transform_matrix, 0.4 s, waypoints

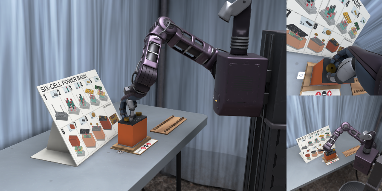R 458 42 126, 0 0 -100, 62 -79 0, 24, tips 12 21 104, 20 58 105, 5 58 105, -8 33 49, -18 33 44. Base. Camera 356 1251 505, 4 -97 -23, -100 -4 3
matrix: 0.787 0.616 -0.005 0.458 0.616 -0.787 -0.001 0.042 -0.004 -0.002 -1.000 0.126; gripper: 0.024; thumb: 0.012 0.021 0.104; index: 0.020 0.058 0.105; middle: 0.005 0.058 0.105; ring: -0.008 0.033 0.049; little: -0.018 0.033 0.044
base: 0.000 0.000 0.000

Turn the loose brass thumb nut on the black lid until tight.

matrix: 0.004 1.000 -0.003 0.457 1.000 -0.004 -0.003 0.042 -0.003 -0.003 -1.000 0.126; gripper: 0.027; thumb: 0.012 0.019 0.104; index: 0.020 0.059 0.105; middle: 0.005 0.059 0.105; ring: -0.008 0.033 0.052; little: -0.018 0.033 0.047
